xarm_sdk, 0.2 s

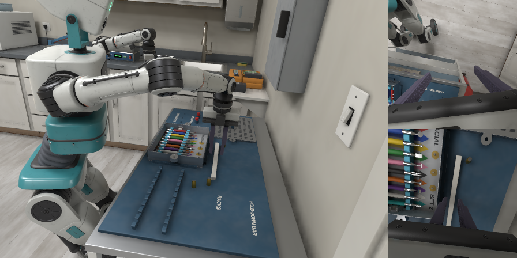R 552 -175 60, 0 0 -100, 93 -35 0, 31. L 329 400 160, 0 0 -100, 0 100 0, 128. Base. Camera 246 -973 533, 23 88 -42, 97 -22 7
right.set_servo_cartesian([551.8, -175.3, 59.6, 180.0, 0.0, 69.2])
right.set_gripper_position(203)
left.set_servo_cartesian([329.5, 400.1, 159.9, -179.9, -0.1, -180.0])
left.set_gripper_position(850)
base.move(0.0, 0.0, 0.0)

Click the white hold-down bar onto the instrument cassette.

right.set_servo_cartesian([552.9, -173.0, 46.7, 180.0, 0.0, 69.3])
left.set_servo_cartesian([329.4, 400.1, 159.8, -179.9, -0.1, -180.0])
